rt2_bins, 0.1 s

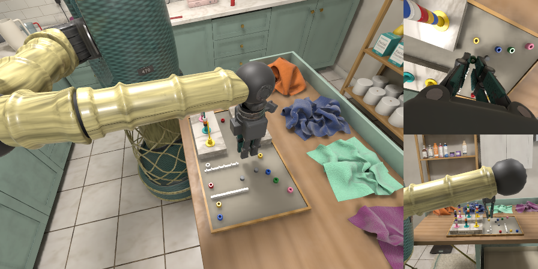R 642 165 894, 1 0 -100, 98 -18 1, 13. Camera 933 -65 1383, -63 21 -75, 43 90 -11

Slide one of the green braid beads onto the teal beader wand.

0 119 124 142 128 128 128 255
